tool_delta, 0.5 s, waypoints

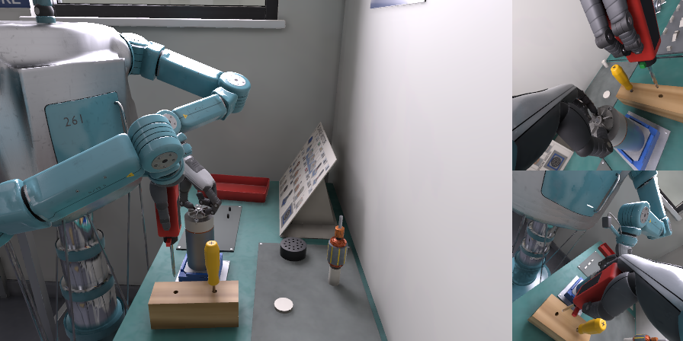R -170 363 642, 0 100 5, -5 -5 100, 36, tips 15 19 124, 24 70 125, 7 70 125. L -130 431 776, 0 100 0, -90 0 43, 20, tips 16 -22 106, 17 -72 108, 6 -44 74. Base. Camera 619, 1 38 93, 100 -1 0

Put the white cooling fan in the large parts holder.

R500500499500500500485t502531491i499485496m499484493 L500500500500500500492t501495500i501506500m500500499 B500500500
